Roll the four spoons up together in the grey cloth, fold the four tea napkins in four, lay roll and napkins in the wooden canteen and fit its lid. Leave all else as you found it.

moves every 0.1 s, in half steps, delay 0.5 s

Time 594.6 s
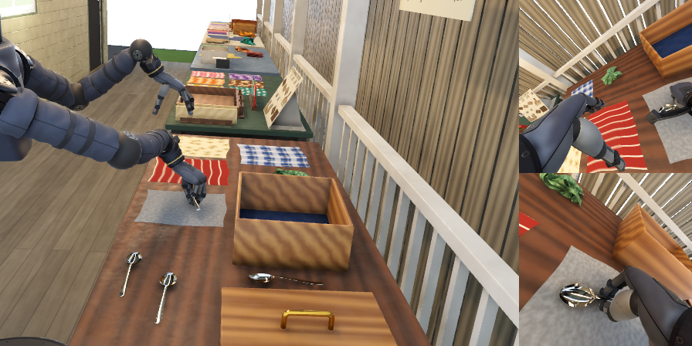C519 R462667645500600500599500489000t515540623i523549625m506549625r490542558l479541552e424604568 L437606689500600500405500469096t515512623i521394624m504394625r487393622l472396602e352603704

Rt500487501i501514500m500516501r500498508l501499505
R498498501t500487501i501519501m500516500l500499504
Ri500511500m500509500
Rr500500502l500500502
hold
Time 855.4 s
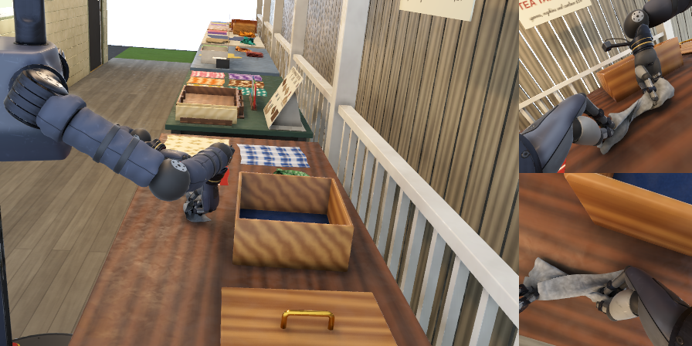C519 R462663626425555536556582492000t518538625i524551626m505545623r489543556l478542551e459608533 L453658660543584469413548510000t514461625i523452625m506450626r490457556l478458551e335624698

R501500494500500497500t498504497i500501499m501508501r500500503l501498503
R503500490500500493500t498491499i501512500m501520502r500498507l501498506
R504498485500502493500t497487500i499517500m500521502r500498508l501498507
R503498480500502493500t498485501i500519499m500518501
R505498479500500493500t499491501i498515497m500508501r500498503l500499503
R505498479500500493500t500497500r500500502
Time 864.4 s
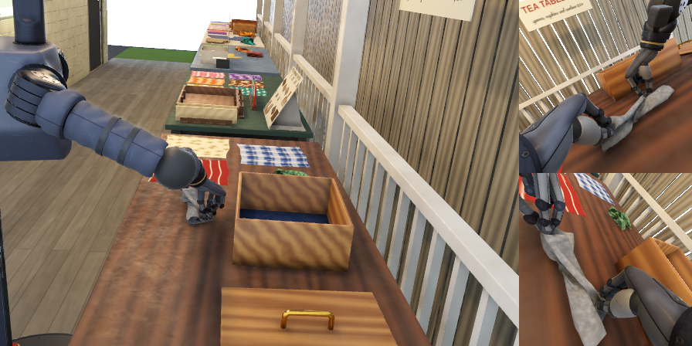C519 R475667623500600500571500571000t514538626i524552626m506551627r490541566l478539559e463598527 L452660660545583468414550510000t514461625i523452625m506450626r490457556l478458551e334623699

Rm498488494r500500497l501500498
R499506498t501527491l501501498
Ri495491496r500500497l501501498
Rr500500497l500500498
Rl500500498
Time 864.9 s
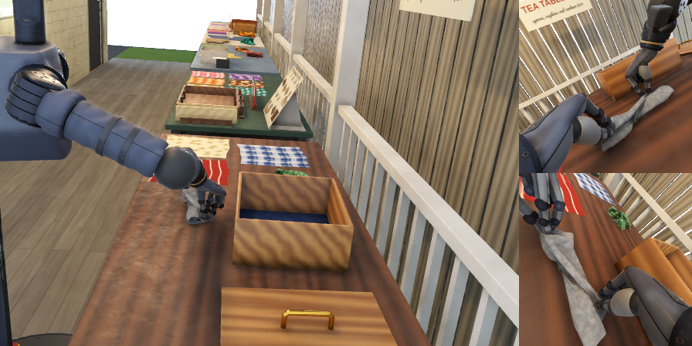C519 R475667623500600500571500571000t515538626i524549625m507550627r490540564l479539557e463598527 L452660660545583468414550510000t514461625i523452625m506450626r490457556l478458551e334623699

R500506500r500501497l500500498
Rl500501498
Rr500501498
Rr500501498l500501499
R500504500l500501499
Rr500501499
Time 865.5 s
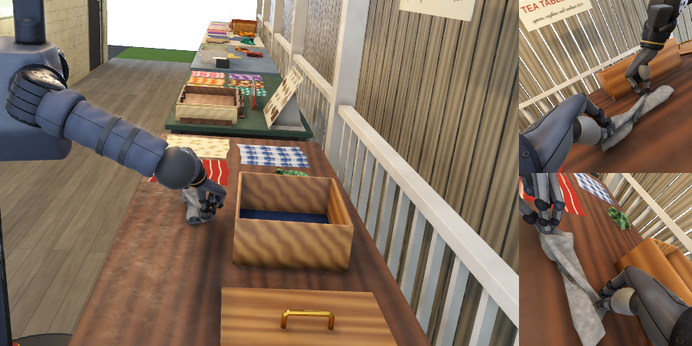C519 R475667622500600500571500571000t516539627i525549625m509551627r490540559l479540553e463598527 L452660660545583468414550510000t514461625i523452625m506450626r490457556l478458551e334623699

R500506500r500502499
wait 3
R496496498503502500500
R492486496504504499500
R494476495506506498500
R491474494509508499500
R485474493512510496500
R481478491515514494500
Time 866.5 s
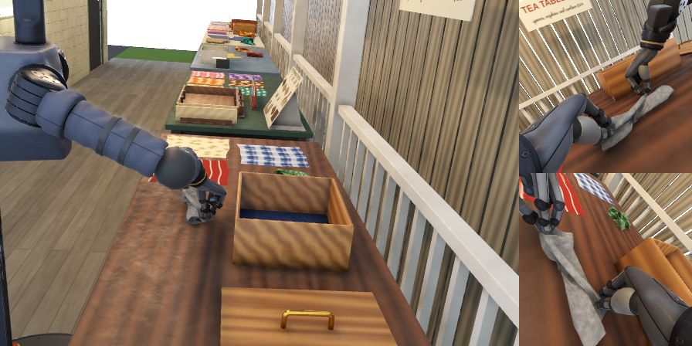C519 R475667622500600500571500571000t516539627i525549625m508551627r490543556l478542551e463598527 L452660660545583468414550510000t514461625i523452625m506450626r490457556l478458551e334623699

R480482490517518493500
R476484490518520494500
R474488491517522493500
R473492493517522490500e483532493
R470496492517520490500
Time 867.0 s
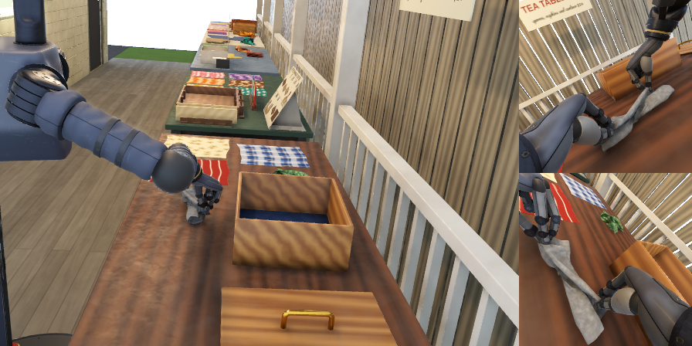C519 R472661621502600508575494566000t516539627i525549625m509551627r490543556l478542551e462599522 L452660660545583468414550510000t514461625i523452625m506450626r490457556l478458551e334623699

R470502492515520490500
R469504495513522488500
R469506495513522488500
R469510495512520489500
R472514495509520489500
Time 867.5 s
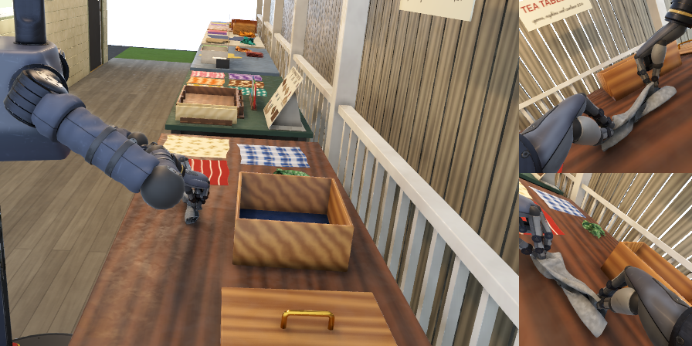C519 R466657619512597523585478547000t516539627i525549625m509551627r490543556l478542551e458607518 L452660660545584468414550510000t514461625i523452625m506450626r490457556l478458551e334623699

R476514497507518490500e477532524
R479514498506514491500e482524520
R487508499
hold
R500500500500500500500
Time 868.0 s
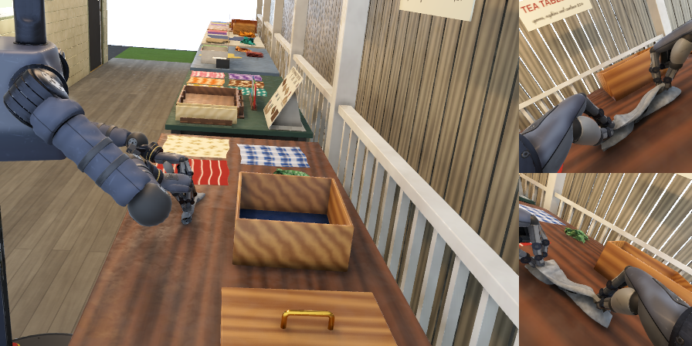C519 R459658618526591531589465528000t516539627i525549625m508550627r490543556l478542551e450619520 L452660661545584468414550510000t514461625i523452625m506450626r490457556l478458551e334623699

hold
hold
R497506500500502497500 L497506500500500497500
R493512500501502494500 L496510501500498497500
R490514500501504492500 L493512500500498497500
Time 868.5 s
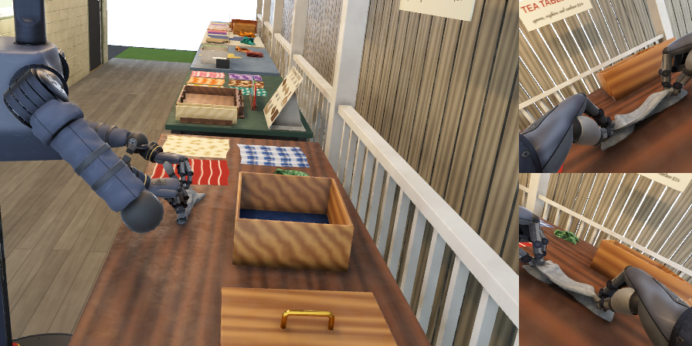C519 R454660617537587532589457515000t516539627i525549625m508550627r490543556l478542551e446625524 L452660660545584468414550510000t514461625i523452625m506450626r490457556l478458551e334623699

R490514500501504492500 L493514500
R491514501501504494500 L493514500499498498500
R494512502501502494500 L493512500500498497500
R497508500 L496508501500500497500
hold
hold
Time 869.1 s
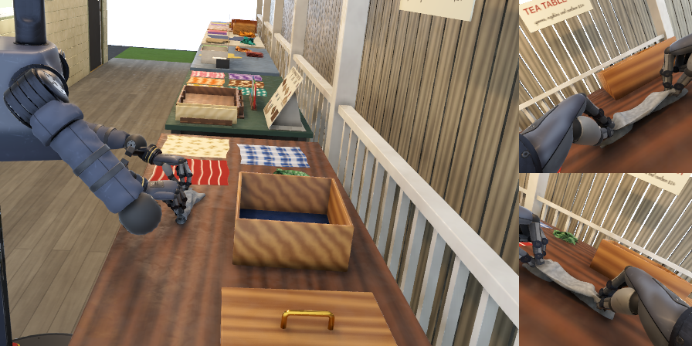C519 R453662617541585532588453513000t516539627i525549625m508550627r490543556l478542551e444627525 L452662660547583469415552509000t514461625i523452625m506450626r490457556l478458551e332624698

hold
hold
R498500501t501526491 L500498500t503481493i498508497m499507496
R498500501500502503500t500515495i498498499m498497497r499499502l500499501 L500498500500500503500t502491496i500500499m500499498r500501502l500501501
Rt499494499i500514502m499513499r500498505l501498505 L500496500t501508499i501484502m500484500r500502505l501502505
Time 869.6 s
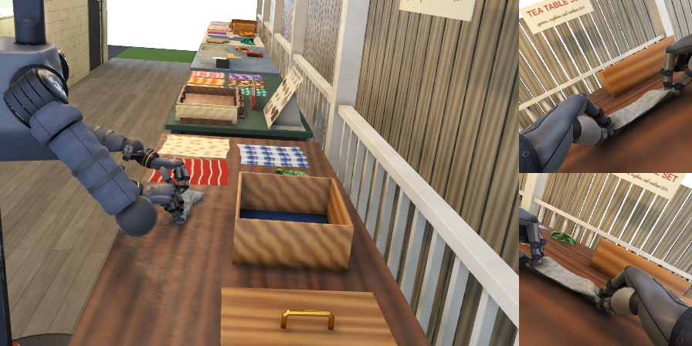C519 R452665618545583532586450511000t516539627i525549625m508550627r490543556l478542551e442629526 L450664661549582469416553509000t514461625i523452625m506450626r490457556l478458551e331623699

R498496501500500503500t500484498i500523501m499524499r500496507 L499494498501500504500t501520499i501474501m500475500r500504507l500502506
R497486500499500508500t499475498i500523500m499524499r500498508l501498507 L497488500501500509500t501524500i501474500m500475500r500502508l501502507
R495478496498502511500t499480499i499518499m499517500r500499505 L496480501501500512500t500517500i499482499m500485500
R495476496499502513500i499508498r500501503e510492503 L494476502500500514500t500507500m500495500
R497474500499502516500t500497500i500503499r500500502 L494476502502500516500r500500502l500500501
R502474503498504521500r500500501 L500474500501498522500
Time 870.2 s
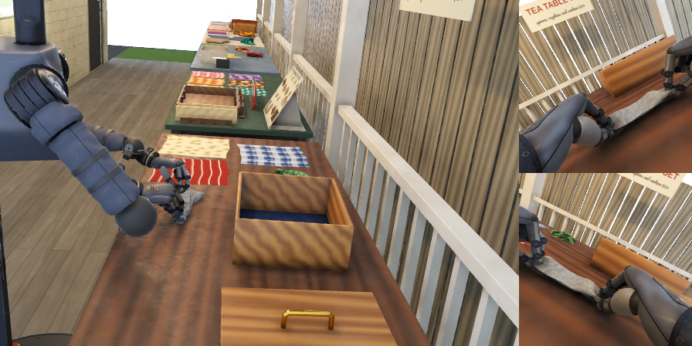C519 R452665618544584531587451510000t516540626i524552626m507553626r490542558l478541552e442629527 L450664661548582469415552509000t514461624i524450626m506447625r490458557l478459552e331623698

R506474505497506527500 L506472498503496528500
R510476507497504530500 L512474496502496530500
R513480511497504530500 L514476495502496530500
R515484514498504528500e512488513 L517480496503496532500
R518484514498504528500e512486513 L517484496503496532500
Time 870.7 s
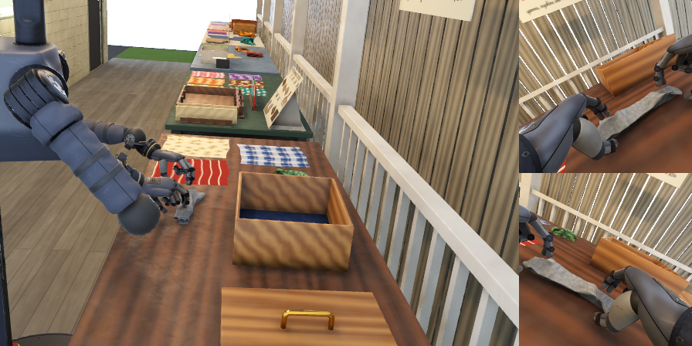C519 R450660617535589530591461510045t515516624i524576625m506577626r490540566l479539559e444627527 L448659661538588470410542509045t515483624i523423626m506423625r490460566l479461559e331624697

R519486513499506530500e509490513 L520488493501496532500
R519490513499506530500 L521490492501494532500
R520492515498504528500 L523492494502496530500
R520494515500504527500 L523494494501496529500
R518496514500504524500 L523496494500496527500
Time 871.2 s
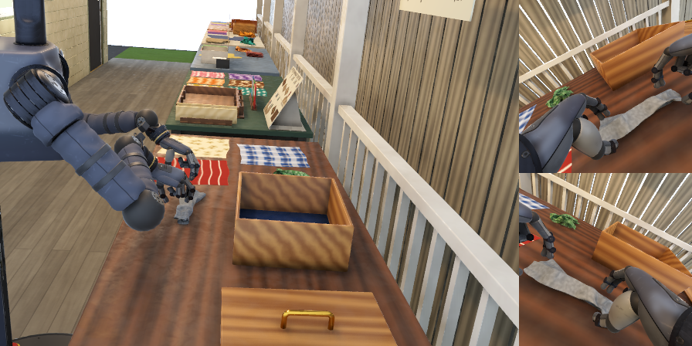C519 R452654620511596527599487506046t515516625i524577625m506577626r490540566l479539559e446625529 L451652660512595473401515506045t515483624i523423626m506423625r490460566l478461559e346626699

R514496512499504523500 L518496494502496523500
R507498507499502513500 L510496497502498513500
L503498498
R500498500500500500500
hold
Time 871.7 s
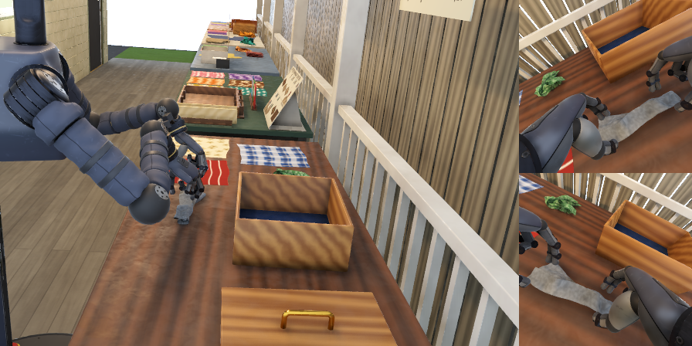C519 R457651624485595526599516502046t515516625i524577625m506577626r490540566l479539559e448623533 L455650659485595474401485501045t515483624i523423626m506423625r490460566l478461559e367626698

hold
R503502515499498506500t500496500i500504500m500504500 L500500514500502500500
R505502531499496513500t500493500i500508500m500507500 L499498530
R507502544500494517500 L499496543500504500500
R508504553500492520500 L498496548
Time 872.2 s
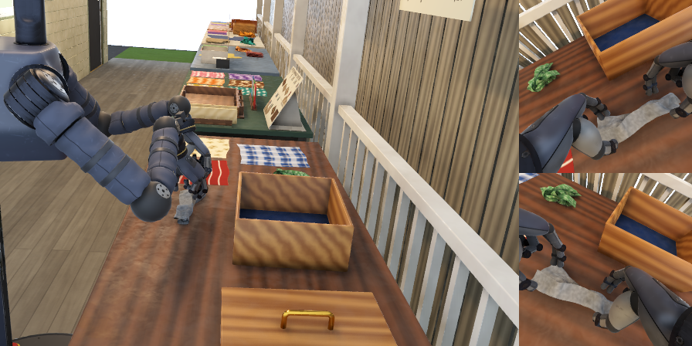C519 R458651625475593526597526500046t515516625i524577625m506577626r490540566l479539559e449623536 L458649658475593474403474500045t515483624i523423626m506423625r490460566l478461559e375624696

R509504557500492520500 L498494553499504498500
R508504553500494520500e504482551 L499494550499504498500
R505510541500496517500 L497498544500504500500
R500520527500496510500 L497498537
R498524514501498504500 L495498528
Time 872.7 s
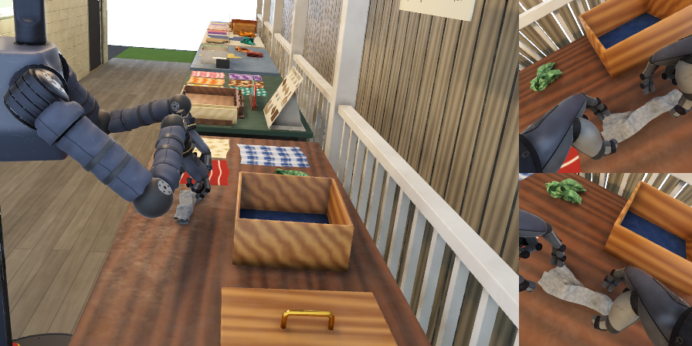C519 R459651631466591525594534502057t515511625i524583625m506583626r490540566l479539559e449622541 L457649663474593475403474501045t515483624i523423626m506423625r490460566l478461559e373623698

R496526505 L497498520
R497524502 L498500514
R497520500 L497500512
R497512500 L499500508
L500500503
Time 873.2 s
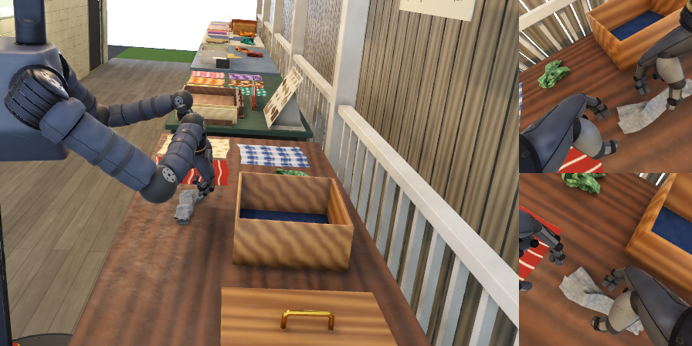C519 R460654644450584521587549508060t515510625i524584625m506584626r490540566l479539559e449619554 L457648676474593475403474505045t515483624i523423626m506423625r490460566l478461559e370619702

R500500500
hold
hold
R493498500
R486496500
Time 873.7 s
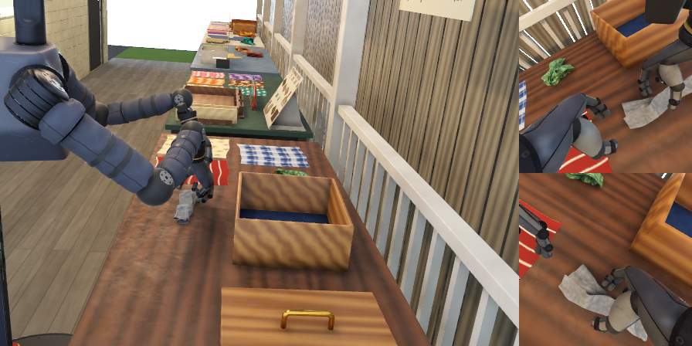C519 R459659645450584522586550508060t515510625i524584625m506584626r490540566l479539559e447621554 L456648681474593475403474505045t515483624i523423626m506423625r490460566l478461559e369618704

R484496502
R484496502
R483494500
R484494499
R486492500
R484490502
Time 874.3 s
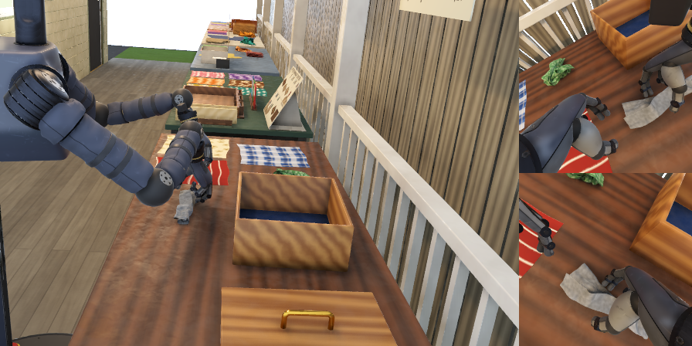C519 R458659645450584522586550508060t515510625i524584625m506584626r490540566l479539559e447621554 L456648681474593475403474505045t515483624i523423626m506423625r490460566l478461559e369618704

R484490502
R483488500
R481486501
R480486500
R476490500
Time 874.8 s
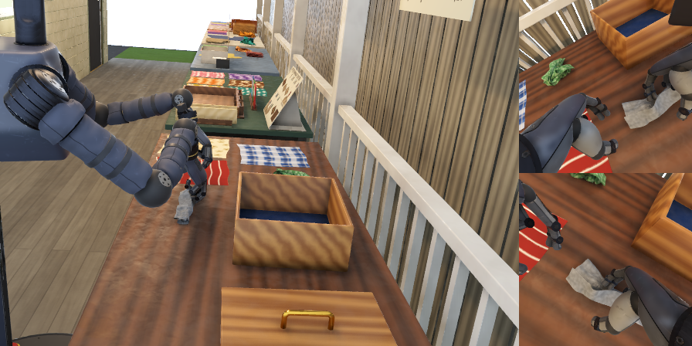C519 R453657645450584522586550508060t515510625i524584625m506584626r490540566l479539559e446622554 L456648681474593475403474505045t515483624i523423626m506423625r490460566l478461559e369618704

R474494501
R474498501
R474502501
R474506501e496504501
R476510500
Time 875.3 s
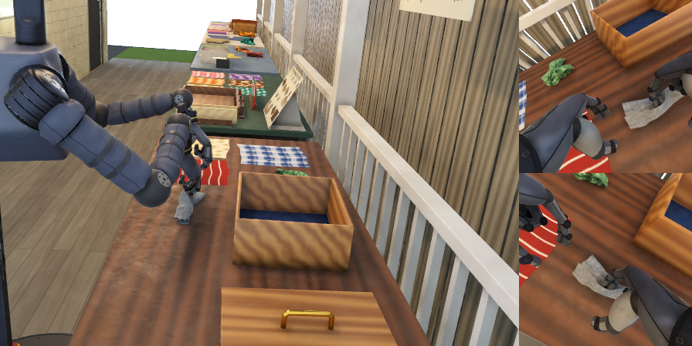C519 R448654646450584522586550508060t515510625i524584625m506584626r490540566l479539559e445622555 L456648681474593475403474505045t515483624i523423626m506423625r490460566l478461559e369618704

R480514500
R481516501
R484516502
R488514501
R494508499
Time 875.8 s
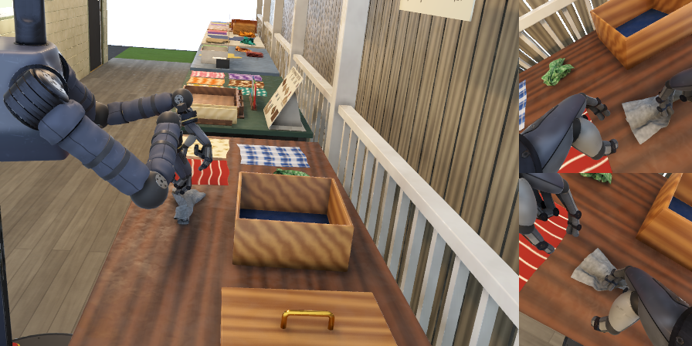C519 R441654646450584522586550508060t515510625i524584625m506584626r490540566l479539559e443624556 L456648681474593475403474505045t515483624i523423626m506423625r490460566l478461559e369618704

hold
hold
hold
hold
hold
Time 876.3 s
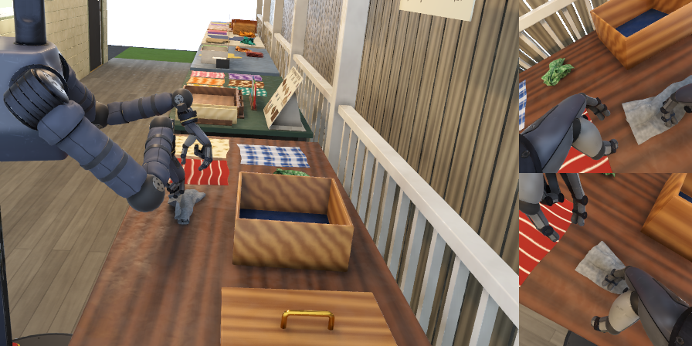C519 R436658646450584522586550508060t515510625i524584625m506584626r490540566l479539559e441626556 L456648681474593475403474505045t515483624i523423626m506423625r490460566l478461559e369618704

hold
hold
hold
hold
hold
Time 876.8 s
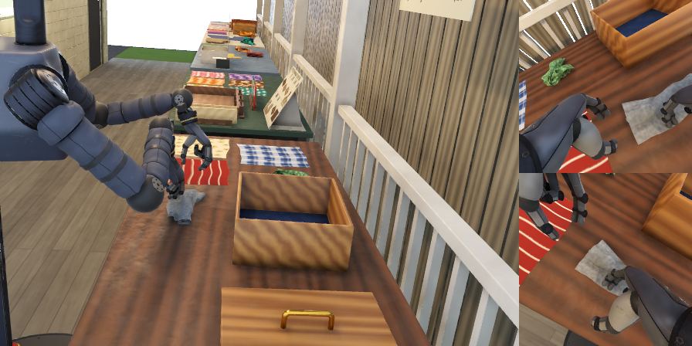C519 R436658646450584522586550508060t515510625i524584625m506584626r490540566l479539559e441626555 L456648681474593475403474505045t515483624i523423626m506423625r490460566l478461559e369618704

hold
hold
hold
R502488496500500497500t500502500i500499500m500499500 L500498497500500503500t500506500i500494500m500494500
R505476494501502494500t500507499i499497500m500497499r500500499 L503498493t500512500i500488500m500487500
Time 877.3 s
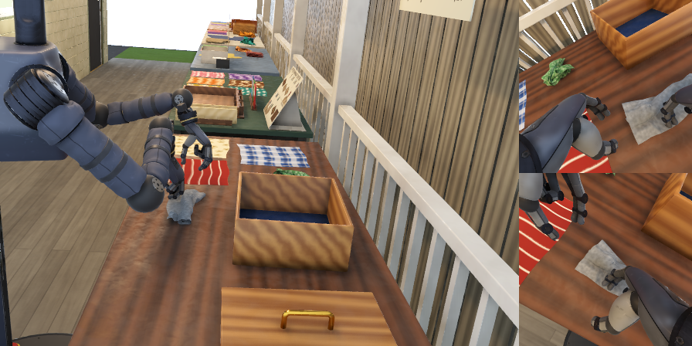C519 R436658646450584522586550508060t515510625i524584625m506584626r490540566l479539559e441626555 L456648681474593475403474505045t515483624i523423626m506423625r490460566l478461559e369618704

R512470486501502492500t500504500i500496500m500496500r499500500e524480493 L505498487500500503500
R519468479500502490500t500505500i500497500m500498500r500500499e537468483 L506498481501500504500
R527476473500504490500t501510499i500494500m500495499r500500498l500501498e530476476 L506500474502500506500
R532488469500504490500t500502500i500498500m500499500r501500500l500501500e519488472 L505500469502502506500
R531492468500504490500t500497500m500499500r500500501l500500501 L504500468499500506500
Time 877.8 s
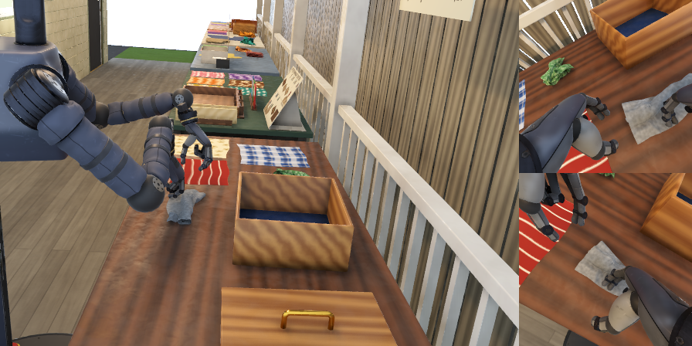C519 R437657646451584522587549508058t515510625i524584625m506584626r490540566l479539559e441626555 L456648680473593475404473505051t515486625i523420626m506420625r490460566l478461559e370618704

R533494467500504490500 L506500467499500506500
R534496468500504490500t500496500 L507502465502500506500
R536498472500504490500 L506502464501500504500
R537504473502504489500 L506504461499500506500
R534508476501502487500 L506506461499500506500
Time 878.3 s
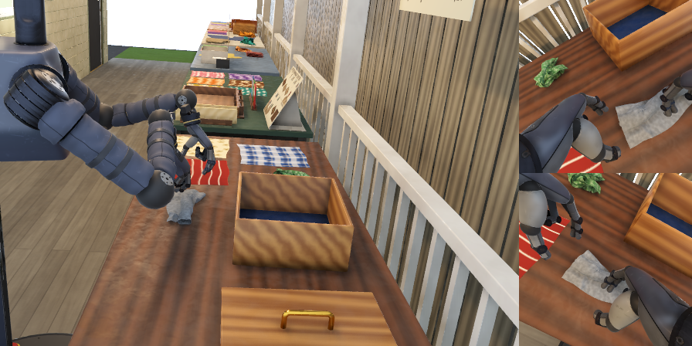C519 R444651639460589524592540505044t515519624i524578625m506579625r490540565l479539558e448621550 L458647674469592476405469505070t515495624i523411626m506410625r490460566l478461559e374619702

R528508480500502490500 L504506465501500504500
R521506488500502493500 L501506474
R511504492 L501502487
hold
hold
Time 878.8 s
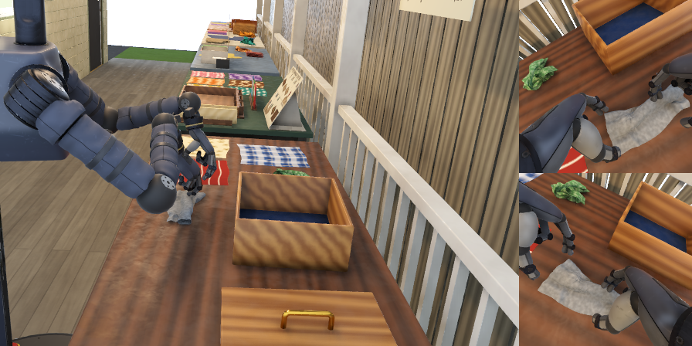C519 R454651631470592526595530501050t515514624i524579625m506579625r490540566l479539560e451620541 L459648664464590476407464505070t515495624i523411626m506410625r490460566l478461559e380620698

R498500501
hold
R500500500
R500506500500500497500 L499506498500498493500
R502514499500498490500 L496518498499496481500
R502522499501496487500 L492528496499494474500
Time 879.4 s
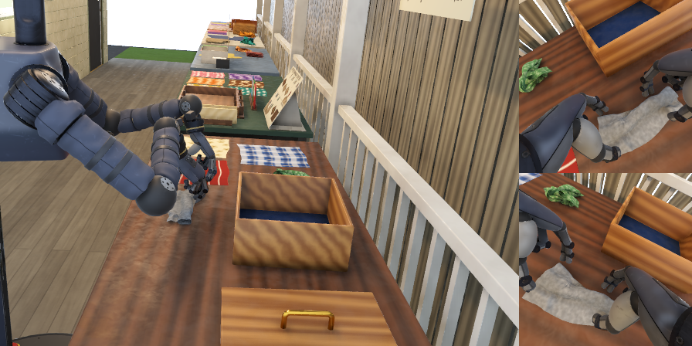C519 R458652629475593526597526501050t515514624i524579625m506579625r490540566l479539560e451620537 L460649659462590476407462505070t515495624i523411626m506410625r490460566l478461559e383622695

R500526497501496487500e499502491 L491532494499494471500
R500528497499498488500 L494534495500496476500
R502526499500498493500 L497532495500496483500
R500524500500498497500 L498528497500498490500
R500524500500500497500 L499528498
R500522500 L500526500
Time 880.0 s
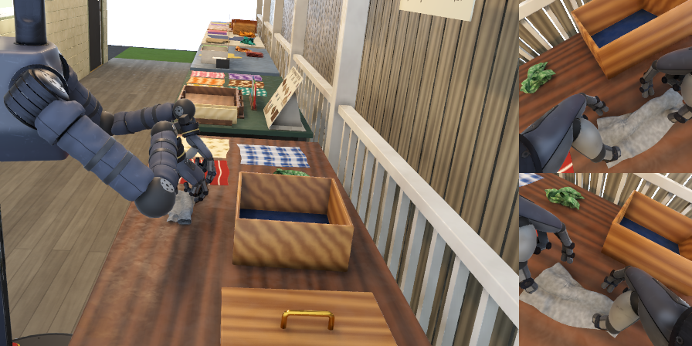C519 R458655628480594526598520502050t515514624i524579625m506579625r490540566l479539560e450621536 L459653658474593475404474502070t515495624i523411626m506410625r490460566l478461559e375625696

R500518500 L500522500
R500514500 L499516498
hold
hold
hold
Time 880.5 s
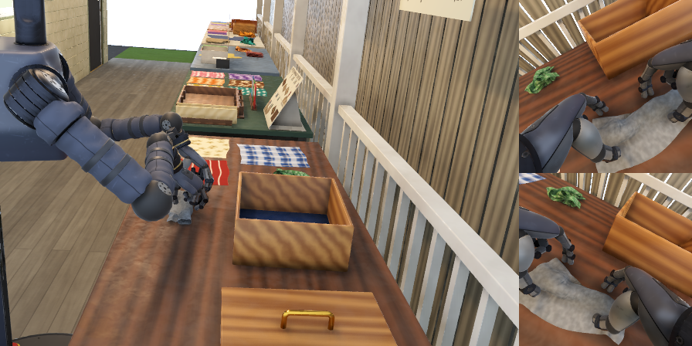C519 R459662628485596525599514504050t515514624i524579625m506579625r490540566l479539560e449622535 L459661657488596474401488500070t515495624i523411626m506410625r490460566l478461559e365629694

Rt500505500i500495500m500495500 L502498499t500495500i500503500m500505500
hold
Rt500505500i500495500m500495500 Lm500505500
R499500498t500504500i500495500m500495500 Lt500496500i500503500m500505500
Rt500504500i500495500m500495500 L500500500t500496500i500503500m500505500
Ri500496500m500495500 Lt500496500i500503500m500505500
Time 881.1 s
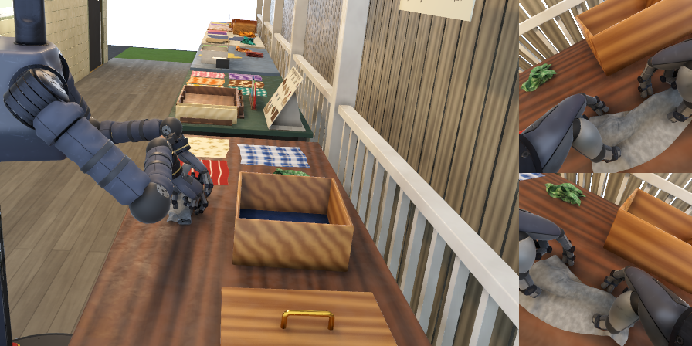C519 R459665628486596525599514504050t515514624i524579625m506579625r490540566l479539560e448623535 L459665657488596474401488500070t515495624i523411626m506410625r490460566l478461559e365630694

Rt500504500i500496500m500495500 Lt500496500i500504500m500505500
R500502500t500504500i500496500m500495500 Lt500496500m500505500
Rt500504500i500496500m500495500 L500500500t500496500i500504500m500505500
Rt500504500i500495500m500495500 Lt500496500i500505500m500505500
Rt500504500i500495500m500495500 L500502500t500496500m500505500
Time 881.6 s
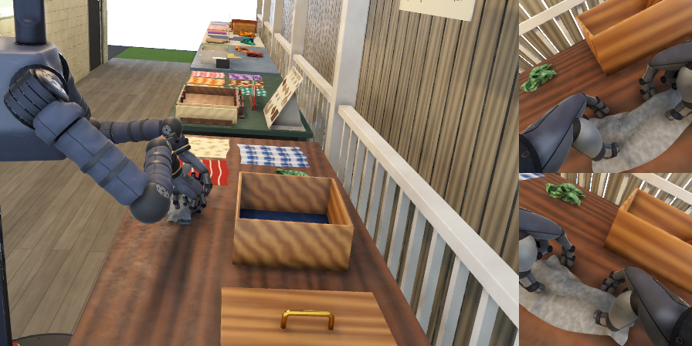C519 R459665628486596525599514504036t515520624i524571625m506572625r490540566l479539560e448624534 L459665657488596474401488500057t515489624i523415626m506418625r490460566l478461559e365630694

Rt500504500i500495500m500495500 Lt500496500i500505500m500505500
Rt500504500i500495500m500495500 Lt500496500i500506500m500506500
R500502500t500504500i500495500m500495500 Lt500495500i500506500m500506500
Rt499504500i500495500m500495500 Li500506500m500506500
Rt499505500i500494500m500494500 Lt500494500i500506500m500502499
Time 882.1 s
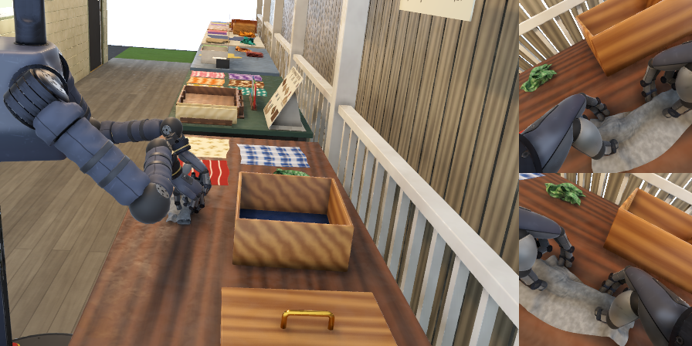C519 R459666628486596525599514504023t515526624i524565625m506564625r490540566l479539560e448624534 L459665657488596474401488500044t515483625i523422626m506426626r490460566l478461559e365630694

Rt499506500i499494500m500494500 Lt500499500i500507500
Rt500502499i499492499m500493499 Li500507499
Ri499491499m500492499 Li500509499
Ri499491498m500491498 Lt500495499i500504499
Rt500506499i499494498m499497498 Lt501489498i499506498m500503499r500500499
